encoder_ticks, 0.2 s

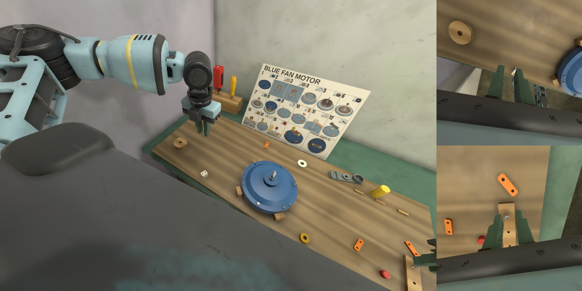R joints 93 77 -101 107 -98 72 -151, 384 -440 61, -1 0 -100, 5 -100 0, 22. L joints 118 52 -108 112 96 -81 56, 432 260 188, 0 1 -100, -2 -100 -1, 18. Torso joints 494. Base. Camera 113 36 574, 57 30 -77, 46 -89 0
3108,2922,901,3269,931,2863,333,22,3387,2645,816,3322,3135,1126,2691,18,494,0,0,2048

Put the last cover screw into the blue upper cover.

3107,2922,901,3270,930,2860,333,22,3386,2645,816,3322,3135,1126,2690,18,494,0,0,2048
